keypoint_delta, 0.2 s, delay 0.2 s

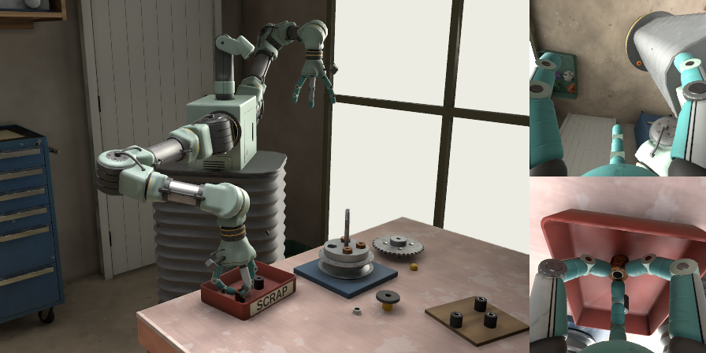R -59 612 1176, 10 99 -1, -43 5 90, 20, tips 0 -18 132, 16 9 131, -15 9 131. L 176 238 1946, 0 100 0, -17 0 -99, 142, tips 0 82 147, 71 -41 147, -71 -41 147. Base. Camera 636, 0 26 97, 100 0 0

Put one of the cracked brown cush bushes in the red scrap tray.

R500501500504499492497500508t500496500i503502500m497502500 L500500500500501500500501500 B500500500
